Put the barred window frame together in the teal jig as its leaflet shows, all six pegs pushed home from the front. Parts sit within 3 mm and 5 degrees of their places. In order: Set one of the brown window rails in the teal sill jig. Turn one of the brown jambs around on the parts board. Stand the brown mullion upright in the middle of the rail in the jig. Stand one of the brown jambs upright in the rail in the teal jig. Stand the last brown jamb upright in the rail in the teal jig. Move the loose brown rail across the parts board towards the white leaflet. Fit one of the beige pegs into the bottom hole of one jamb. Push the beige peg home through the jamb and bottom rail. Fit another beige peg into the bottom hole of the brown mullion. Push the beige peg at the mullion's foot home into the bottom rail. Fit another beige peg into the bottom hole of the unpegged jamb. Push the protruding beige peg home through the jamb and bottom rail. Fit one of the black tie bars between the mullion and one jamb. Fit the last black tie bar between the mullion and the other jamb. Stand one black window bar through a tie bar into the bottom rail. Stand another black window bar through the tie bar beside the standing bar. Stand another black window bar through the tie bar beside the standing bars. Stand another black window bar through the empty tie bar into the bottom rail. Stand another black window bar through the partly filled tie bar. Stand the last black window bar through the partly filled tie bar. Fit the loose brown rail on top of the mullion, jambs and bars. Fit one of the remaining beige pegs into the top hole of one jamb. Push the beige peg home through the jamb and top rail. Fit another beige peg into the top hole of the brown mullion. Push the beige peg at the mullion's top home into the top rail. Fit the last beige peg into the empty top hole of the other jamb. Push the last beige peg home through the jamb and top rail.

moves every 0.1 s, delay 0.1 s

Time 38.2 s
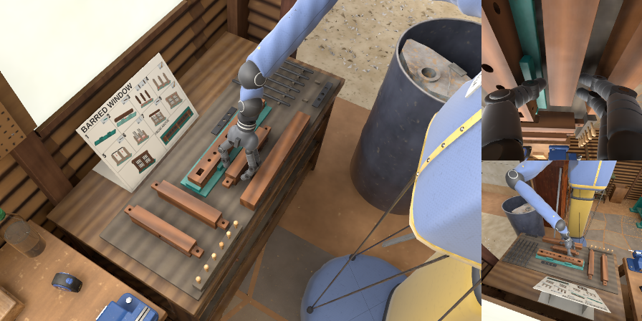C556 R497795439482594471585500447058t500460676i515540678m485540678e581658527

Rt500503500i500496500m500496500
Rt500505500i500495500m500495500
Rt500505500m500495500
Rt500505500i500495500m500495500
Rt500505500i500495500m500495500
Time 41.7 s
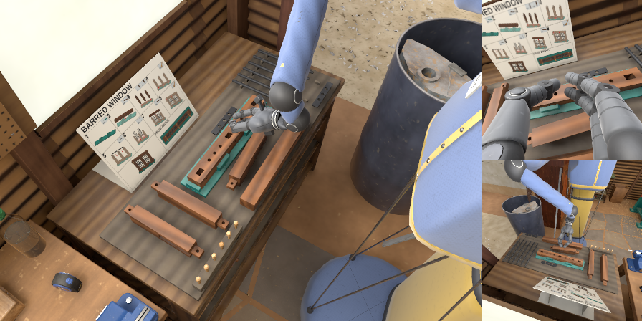C556 R497760463432558544566524571006t500487676i515514678m485515678e560639519

Rt500504500i500495500m500495500
Rt500503500i500495500m500495500
Ri500496500m500495500
Rt500507497i500495498m500495498
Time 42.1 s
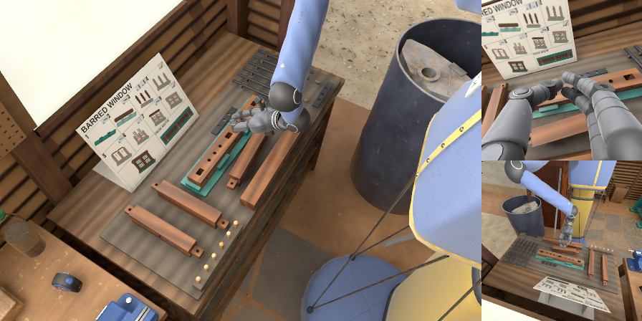C556 R497759463432558544566524571000t500491676i515509678m485509678e562641519

R502498497497501500500t500501499i500501499m500502499
R503499498491503499500t500484501i500515501m500515501
R505499497485506497500t500468501i500522501m500521501e489450501
R507500497479509496500t500473501i500527501m500527501e521466523
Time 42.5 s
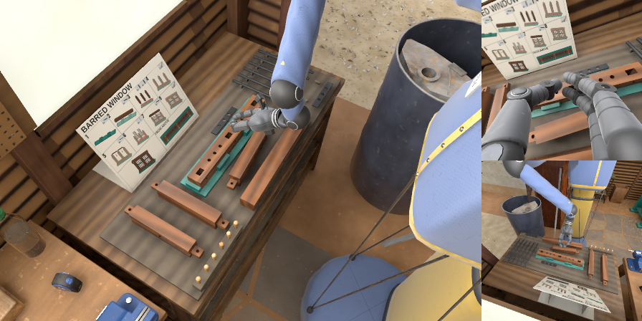C556 R498760463433562541568530567009t500484677i515515678m485516678e557633517

R508501496476511495500t500480500i500521500m500521500e540486534
R507500496476510495500e541491530
R506501496476511495500e542498528
R505501496475513494500e550511528
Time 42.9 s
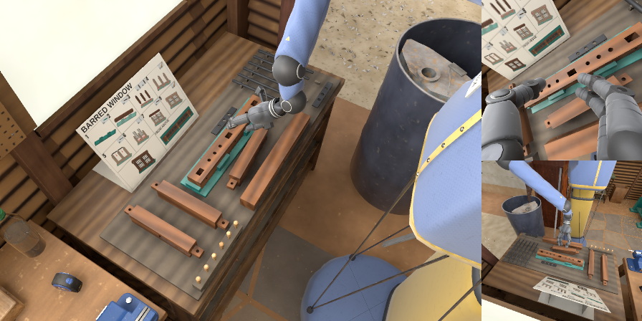C556 R501762462444578527580543542058t500459677i515539678m485539678e570626528

R506502497474514492500e549511526
R507503498474515490500
R507502498475516489500
R507503498476517488500
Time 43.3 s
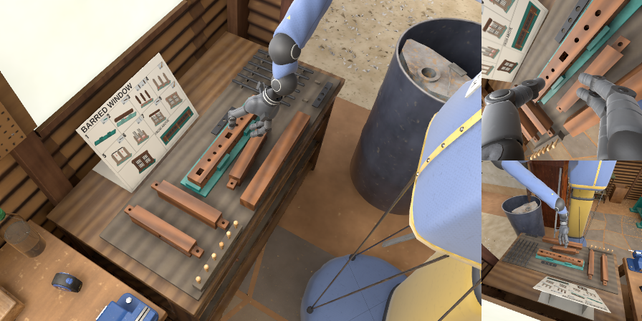C556 R504764460458591506591542506060t500458677i515540678m485540678e586629537

R508504498477517487500
R508504499478517486500
R506506498479517486500e512506504
R504512496482515486500
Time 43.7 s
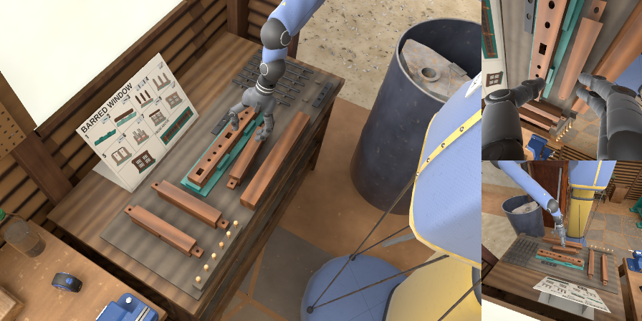C556 R508766460475595484594520471060t500458677i515540678m485540678e594630541

R503518493486511488500
R501520492492506493500
R499516494497503498500
R499508496
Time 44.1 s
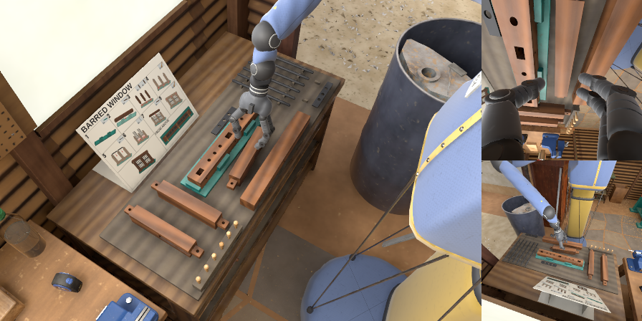C556 R508775457485594470590500456060t500458677i515540678m485540678e594636540

hold
hold
hold
hold
R499506496
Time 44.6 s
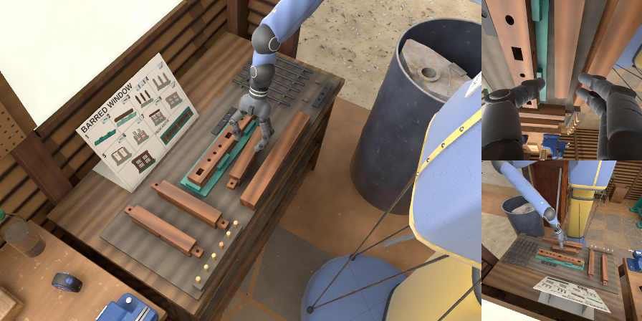C556 R508776457485594470589500455060t500458677i515540678m485540678e594638539

R498514493
R497522490
R496526490e486516489
R496526490e486516489
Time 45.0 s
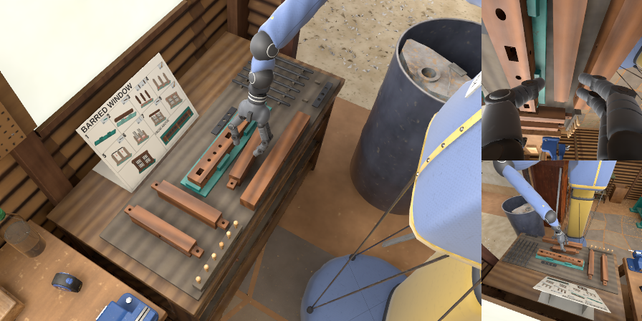C556 R507782454485594470589500455060t500458677i515540678m485540678e591642537

R496522491501500500500
R499518492
R499513494
R500506497
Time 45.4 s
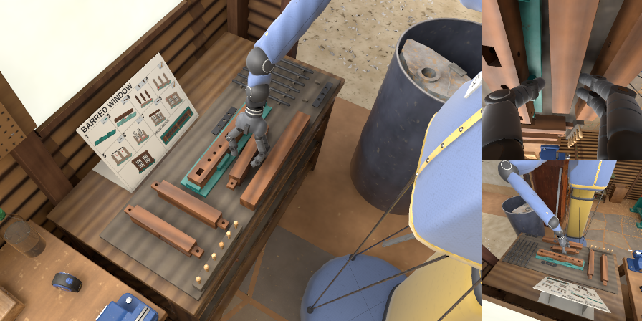C556 R505793451485594470590500455060t500458677i515540678m485540678e586648533

hold
hold
R500499499
Rt500505500i500495500m500495500
Rt500506500
